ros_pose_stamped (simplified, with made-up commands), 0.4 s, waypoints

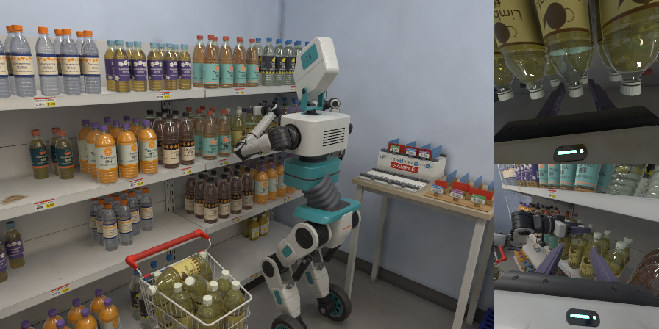R 406 -245 1153, 68 71 -18, 72 -69 0, 66. L 600 -92 1141, 98 -15 -11, 16 99 0, 60. Base. Camera -948 1375 1423, 70 -66 -28, -68 -73 3
right_pose: {position: {x: 0.4064, y: -0.2455, z: 1.1527}, orientation: {x: -0.706, y: -0.300, z: -0.591, w: 0.250}}
right_gripper: {position: 0.0662}
left_pose: {position: {x: 0.6002, y: -0.0925, z: 1.1410}, orientation: {x: 0.058, y: 0.741, z: -0.052, w: 0.667}}
left_gripper: {position: 0.0599}
base: {forward: 0.0000, left: 0.0000, turn_left: 0.000}

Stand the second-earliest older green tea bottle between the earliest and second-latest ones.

right_pose: {position: {x: 0.4064, y: -0.2455, z: 1.1530}, orientation: {x: -0.706, y: -0.300, z: -0.591, w: 0.250}}
left_pose: {position: {x: 0.5521, y: -0.0848, z: 1.1412}, orientation: {x: 0.062, y: 0.744, z: -0.054, w: 0.663}}
left_gripper: {position: 0.0659}
base: {forward: -0.0001, left: 0.0000, turn_left: 0.000}
